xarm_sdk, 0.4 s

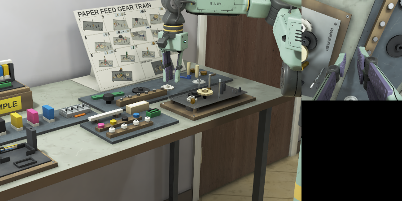R 664 77 83, -2 0 -100, 95 32 -1, 22. Base. Camera -505 1156 570, 72 -61 -34, -64 -77 1
arm.set_servo_cartesian([664.0, 76.9, 82.5, -179.2, -0.3, 108.8])
arm.set_gripper_position(155)
base.move(0.0, 0.0, 0.0)

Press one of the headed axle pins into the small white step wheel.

arm.set_servo_cartesian([701.0, 87.5, 69.6, -179.8, -0.2, 108.9])
